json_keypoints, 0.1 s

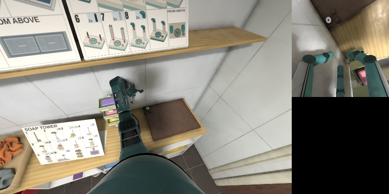R 633 128 1028, 10 1 -100, -74 67 -6, 42, tips 0 -29 152, 25 15 153, -25 14 153. Base. Head 1 49. Camera 109 1 1650, 66 1 -75, 2 -100 0
{"arm": {"points": [621.8, 127.1, 1147.9, 656.1, 107.7, 1030.4, 610.8, 149.2, 1026.5], "thumb": [0.0, -29.2, 152.1], "index": [25.2, 14.5, 152.5], "middle": [-25.0, 14.4, 152.6]}, "base": [0.0, 0.0, 0.000], "head": [0.017, 0.850]}

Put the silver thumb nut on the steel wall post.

{"arm": {"points": [621.9, 127.2, 1125.8, 656.3, 107.5, 1008.4, 610.6, 149.4, 1004.4], "thumb": [0.0, -29.5, 152.2], "index": [25.6, 14.5, 152.6], "middle": [-25.5, 14.4, 152.7]}, "head": [0.020, 0.850]}
